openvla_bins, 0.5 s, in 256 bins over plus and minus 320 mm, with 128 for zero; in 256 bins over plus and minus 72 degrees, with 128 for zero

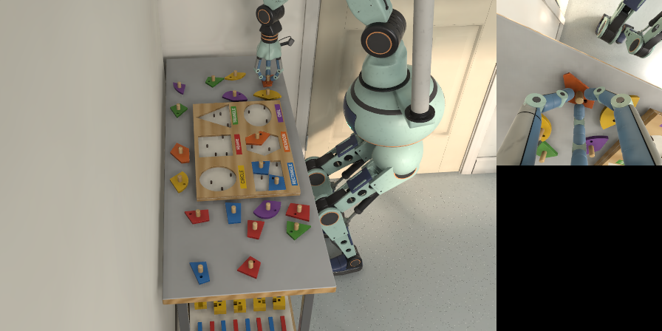R 72 -325 2108, -1 74 67, -2 67 -74, 19, tips 0 -18 146, 15 9 146, -15 9 146. Base. Camera 1952, 1 -74 -67

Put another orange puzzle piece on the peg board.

128 128 128 128 128 128 0 128 131 128 126 126 128 130 127 128 128 128 128
